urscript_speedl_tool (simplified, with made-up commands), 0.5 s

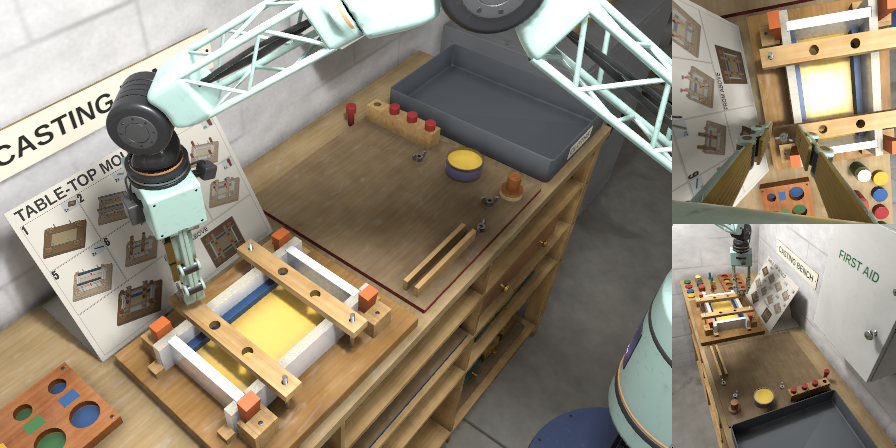R -259 847 736, 0 100 0, 52 0 -85, 48. Camera 996, 0 70 72, 100 0 0

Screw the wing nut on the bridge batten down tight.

speedl(in_tool([-0.080, -0.021, 0.001, 0.00, 0.00, -0.23]), a=5)
rq_move(185)
